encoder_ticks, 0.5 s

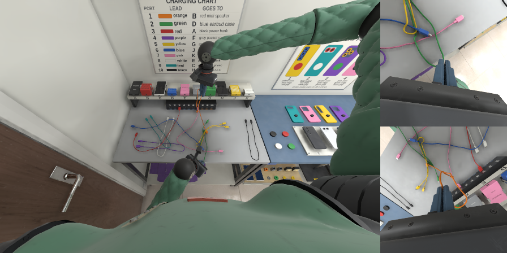R joints 105 45 -117 115 97 -69 -75, 676 -172 1062, -7 6 -100, 63 77 0, 3. L joints -13 11 -46 133 3 -80 -8, 376 -119 840, 34 -48 -81, -82 -58 -1, 2. Torso joints 801. Base. Head -9 54. Camera 131 -15 1550, 57 -9 -82, -16 -99 0
3242,2560,712,3360,3157,1262,1196,3,1902,2169,1526,3560,2079,1135,1953,2,801,0,0,2048,1941,2666

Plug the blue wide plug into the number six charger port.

3242,2559,712,3359,3159,1260,1195,0,1902,2169,1526,3560,2079,1134,1953,0,801,0,0,2048,1942,2666
